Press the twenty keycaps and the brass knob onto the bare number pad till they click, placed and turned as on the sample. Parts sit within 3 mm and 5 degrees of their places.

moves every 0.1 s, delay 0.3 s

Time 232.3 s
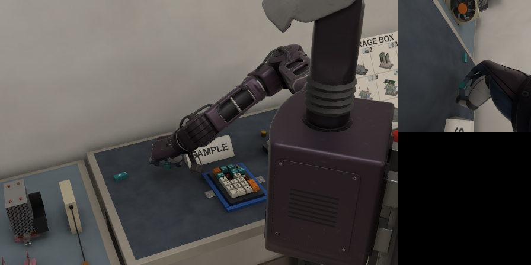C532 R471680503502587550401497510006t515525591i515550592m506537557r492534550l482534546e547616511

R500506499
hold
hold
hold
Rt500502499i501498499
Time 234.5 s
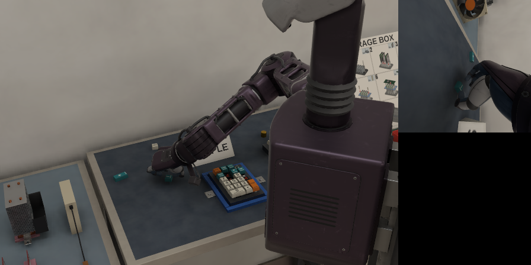C532 R471685502504586550401498513016t514519591i514559591m506537562r492533555l482533550e545619511

hold
R500490499499497501500t500497500i500503500
R500482499497493501500
R502482499493481500500t500498500
R503488499490469498500
R503493500490468498500
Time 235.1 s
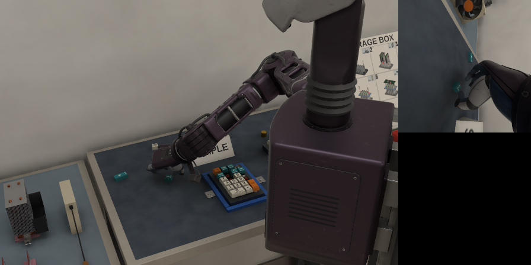C532 R471683502503587550401497512017t514519591i514560591m506537562r492533555l482533550e546618511

R501496500491473499500e515484501
R500499500492477498500e505486501
R500499500492478498500
R500499500493479497500
R500499501494479496500
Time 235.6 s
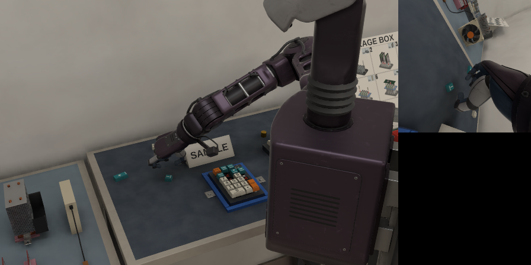C532 R472677501487593535405498470020t514517591i514562591m506537562r492533555l482533550e557610512

R499500500494478495500
R499500498493477495500
R499499498493476495500
R500500498493470493500
R499502498493460489500
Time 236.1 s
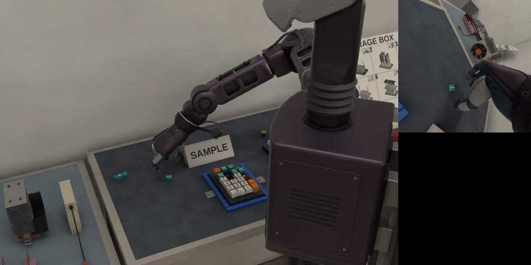C532 R472677502483597519422499438020t514517591i514562591m506537562r492533555l482533550e555606513

R498507498493459488500
R497514497495467490500
R499518498498480493500
R501516498500490496500
R501510499
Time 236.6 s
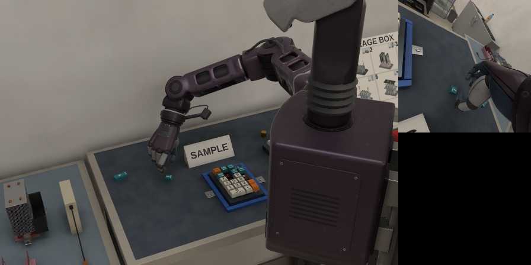C532 R471678501493600499467497406020t514517591i514562591m506537562r492533555l482533550e539611511

hold
hold
hold
R501499499500500500500
hold
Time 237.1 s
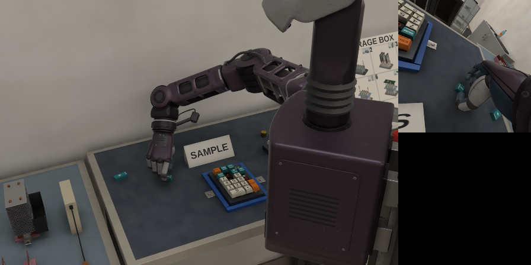C532 R471685501500600496485496401020t514517591i514562591m506537562r492533555l482533550e529616508

hold
R500501499t500501500i500499500
R500506499t501511500i501489501
R501511499t500503499i500498499
R501508499t500502500i500497500
Rt500501500i500498500
R500500499t500499499i501495499m500500499r500501499l500500499
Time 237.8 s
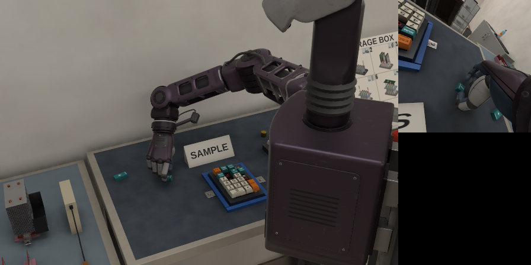C532 R471686501500600496485496401016t514520591i514559592m506537562r492533555l482533550e529616508

Rt501503500i501495500m500500501r500501500l500500501
Rt500503500l500500501
Ri500498501r500500501
Rt500501500i499500500
Rt500500499i500497499m500500499r500500499l500500499
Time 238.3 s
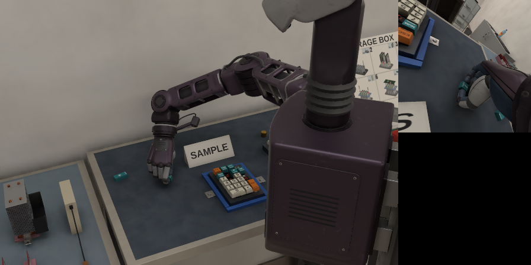C532 R472688501500600496485496401010t514523590i515553591m506537561r492534555l482533549e529618507

R500498499t500501499m500500497r500500497l500500498
R500496499t501502499i501496499
R500493499t501503499m500500497r500500498l501500498
R502491498m500500497r500500498l501500498
R507490497500504501500t500503499r500500498
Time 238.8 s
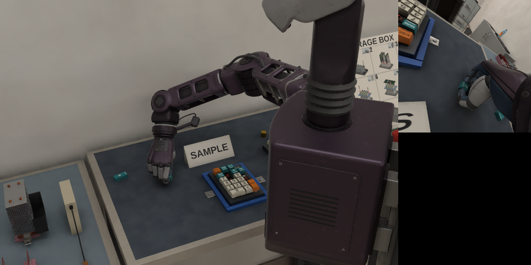C532 R471688501500600496485496401007t514524590i515551592m506537561r492534554l482533549e529618507

R513490497500510501500i500496498
R526490497500520500500m500500499r499501499l500501499e546486511
R538489495500528500500e564483510
R549485493500536500500e581482505
R553481492500540500500e587482496
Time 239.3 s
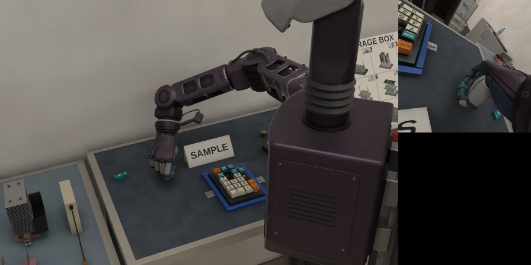C532 R474684500499600496479496402006t515525591i515551592m506537557r492534551l483533547e534615510

R553486492500541500500e584486486
R549492492499538500500e574489479
R541498493499531500500
R528500494499522500500
R516503496499513500500
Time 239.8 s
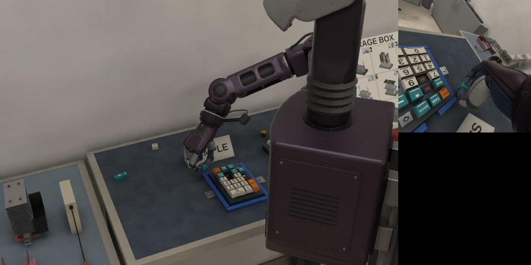C532 R497677498497600499427497432006t515525591i515550592m506537557r491535551l482534546e572606510

R507506498499506500500
hold
hold
R499500499500500499500
hold
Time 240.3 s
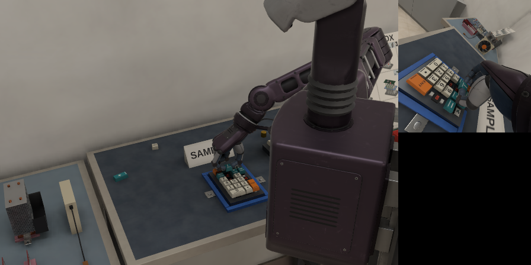C532 R510678496496600499408496461006t515525591i515550592m506537557r491535551l482534546e590603503

hold
hold
hold
hold
R498501499
hold
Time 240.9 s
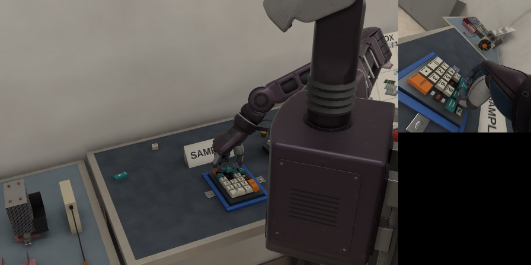C532 R510679496497600498408497462006t515525591i515551592m506537557r491535551l482534546e589604503

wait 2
R500501498
R499502497
R499503498
R499503499
R499502499
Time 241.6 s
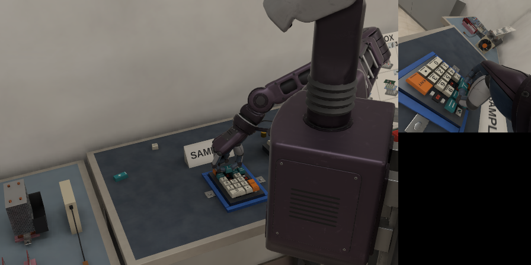C532 R510679496497600498408497462006t515525591i515551592m506537557r491535551l482534546e589604504

hold
hold
hold
R499500499t499501499i500498499
R499501499t499500500i500499500
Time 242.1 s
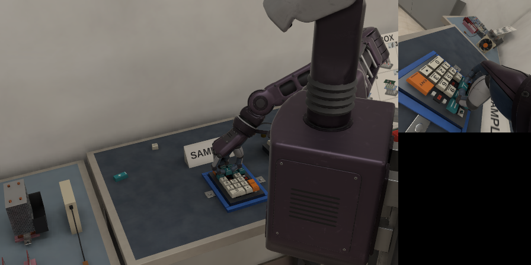C532 R510680496497600498408497462006t515525591i515551592m506537557r491535551l482534546e588604504

Rt500498500i500502500
R500499499t500496501i499503500
R500494499t501497500i500503500
R501490499501500499500t500498500
R505492502503500494500t500502500i500502500m500500502r500500502l500500501
R510497505505500488500t500502500m500500504r500499503
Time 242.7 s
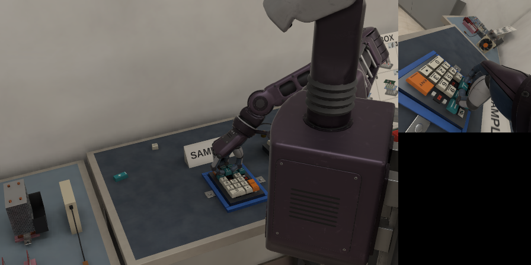C532 R510681496497600498408497461009t514523591i515552592m506537557r491535551l482534546e588604504

R510499506505500488500m500500504l500500501
R506499504504500492500m499500503r500499502l500500501
R503500502502500496500r500500502l500500501
R501500500501500498500m500500501l500500501
Rm500500501l500500501
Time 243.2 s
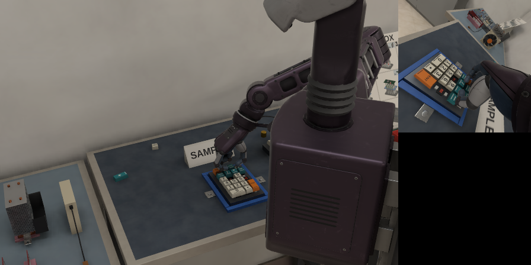C532 R513678498509600504408509462011t515523591i515555592m506536560r491534553l482534547e589603504

hold
hold
R499505499
R499510498l501500501
R499514499
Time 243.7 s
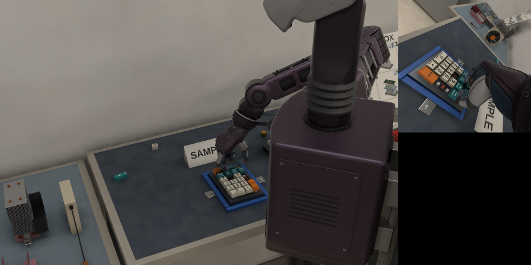C532 R514678499513599506409514462010t515523591i515555592m505536562r491534555l481534549e589603504

R499514499
R501513499l500499500
R502509500i499505504
R502500500i498506506l500499501
R502491500i498507506
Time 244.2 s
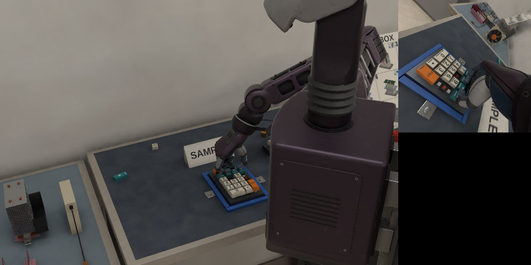C532 R513681498511599506408512462008t515523591i516551588m505536562r491534555l482534549e587603505

R501490500i498507506
Ri499503502
Ri501499499
Ri501497498
Ri501497498
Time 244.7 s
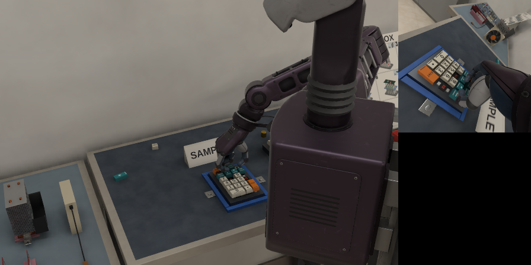C532 R514679499512599505409513462012t515523591i514559594m505536562r491534555l482533550e588603504

R500497499
R500491499e501494500
R499482499e502487499
R499477499e502483499
R499480499e501483499
R500483499e500484500
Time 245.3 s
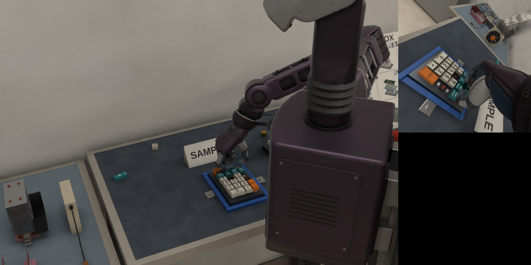C532 R514677498513599506409514462010t515523591i515555592m505536562r491534555l482533550e589602504

R499484499e499484500
R499484499e499484500
R499487499e498484501
Re497487501
R500498499
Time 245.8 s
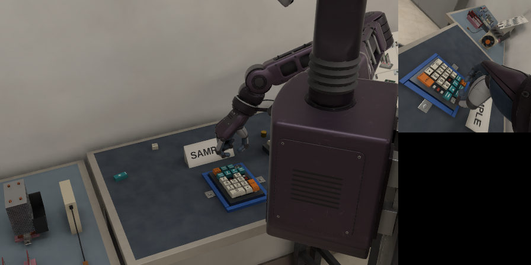C532 R514667498513599506409514462010t515523591i515555592m505536562r491534555l482533550e589594504

hold
hold
hold
hold
B503504506
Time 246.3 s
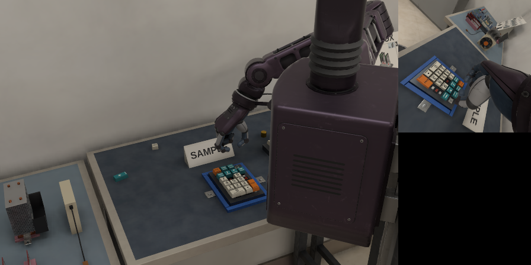C532 R514664498513599506409514462010t515523591i515555592m505536562r491534555l482533550e588589504

B512514519
B522526536
B529535548
B531538552
B528534546
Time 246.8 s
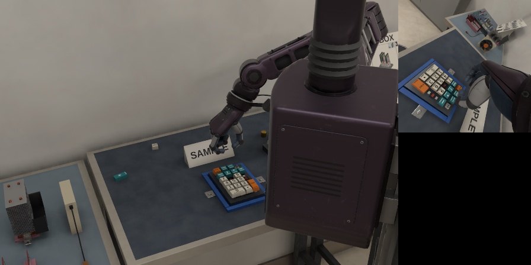C532 R508664495512599506410513459010t515523591i515555592m505536562r491534555l482533550e584589503

B519524532
B508511515
hold
hold
hold
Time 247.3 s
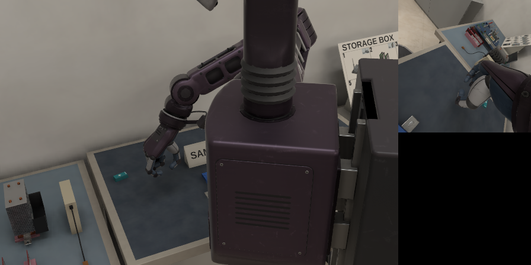C532 R473664476512599508417514446010t515523591i515555592m505536562r491534555l482533550e547589496

hold
hold
hold
hold
R498495501t499493500i499507500
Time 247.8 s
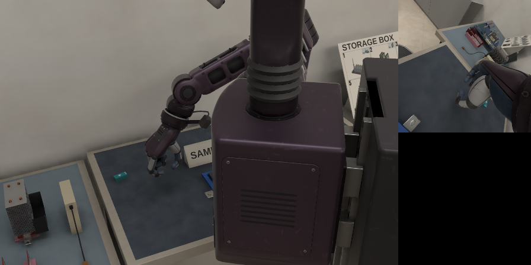C532 R474664477511599508417514446010t515523591i515555592m505536562r491534555l482533550e546589496

R494492503500500501500t497488501i498513499
R486497510499500502500
R478506517498500502500t498493500
R467514527497500504500
R459518533497500505500t500499499
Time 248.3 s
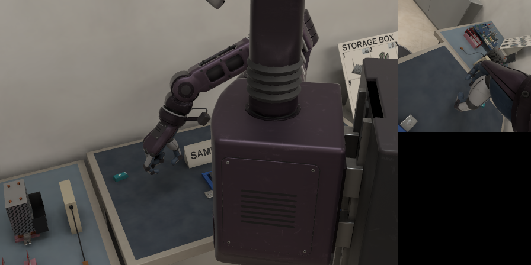C532 R473662478510599508417513446023t513515592i513565592m505536562r491534555l482533550e546589496

R454521537497501505500
R453521538497501506500t501500499
R456523536497500506500t501500500
R462524531498500505500
R474526521499501504500
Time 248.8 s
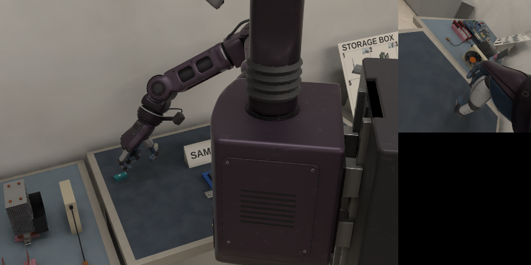C532 R454670493504600502416504446029t512511591i513568591m505536562r491534555l482533550e530593499

R485526511
R495521504
R499513501500500501500
R500506500
hold
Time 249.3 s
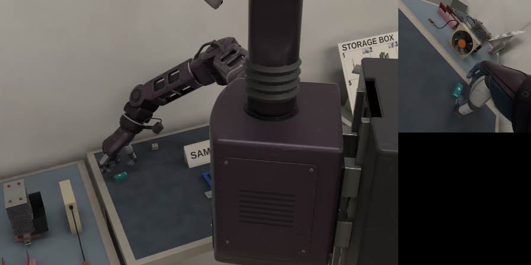C532 R439683504497600498416497446029t513510591i513568591m505536562r491534555l482533550e510604496

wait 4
R501499499
hold
R501498499
hold
hold
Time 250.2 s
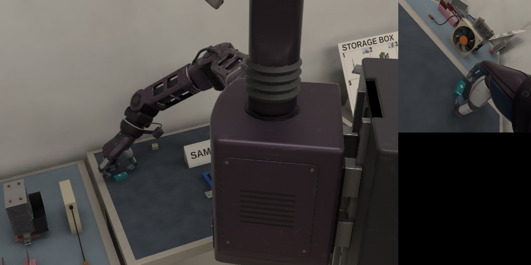C532 R439685505497600498416496446029t513510591i513568591m505536562r491534555l482533550e508607495

hold
R500506498501500500500
R501511498
R501509498
hold
hold
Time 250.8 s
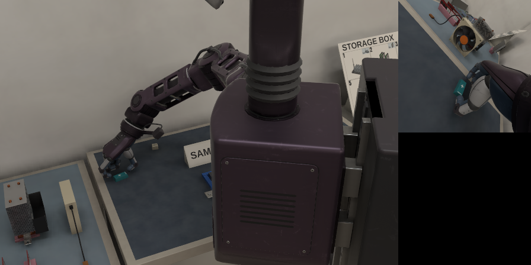C532 R439686505497600498416496446029t513510591i513568591m505536562r491534555l482533550e508607495

Rt501504500i501494501
Rt500506500i501489501
Ri501493500
Rt500503500i500495500
Rt500499499i500498499
Rt500500499i500497499m500500498r500500498l500500498
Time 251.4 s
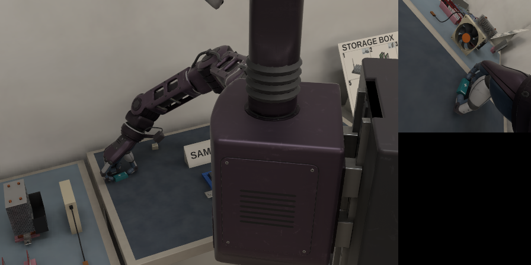C532 R439688505497600498416496446024t513514591i514563592m505536562r491534555l482533550e508608495

Rt500501499m500500497l501500498
Rt500503499i500497499r500500497l501500498e502506499
Rm500500497l501500498e504510499
R500500499500500499500r500500498e505513497
Rt500502500m500500498r500501498l500501498e505513497
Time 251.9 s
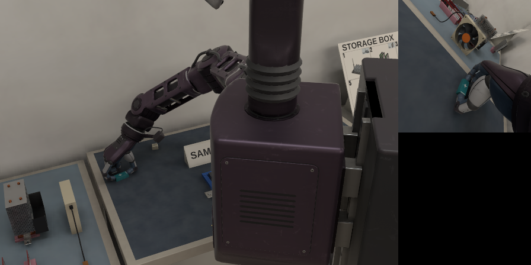C532 R439688505497600498416496446021t513514590i514559592m505536560r491534554l482533549e508608495

Re506513496
Re506514496
Re505514495
Re504515495
Re504516494
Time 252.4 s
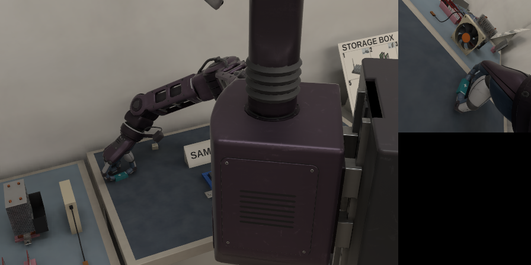C532 R439688505498600498416497446020t513515591i514560592m505536557r492535551l482534546e510614494

Re504517493
Re503517492
Re502518491
Re500519490
Re499520488
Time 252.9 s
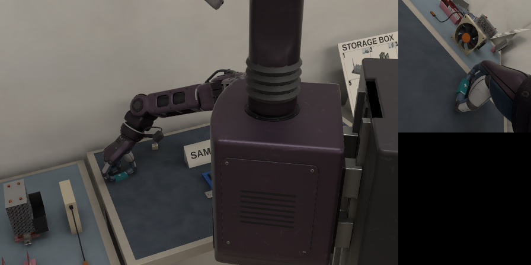C532 R439688505498600498416497446020t513516591i514560592m505536557r492535551l482534546e513621491

Re497520487
R500499499
R500497499e498506495
R500494499500499500500
R499492498
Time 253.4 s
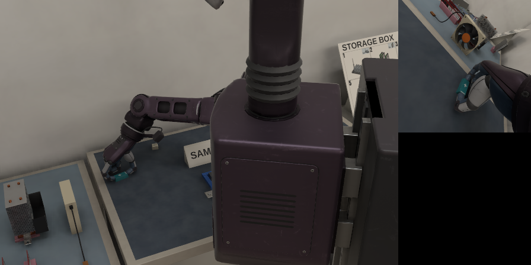C532 R439688505497600498416497446020t513516591i514560592m505536557r492535551l482534546e513631486

R505491498500503500500
R513490498500508500500
R527493496500516500500
R540496494500524500500
R548498491500529500500e571488499
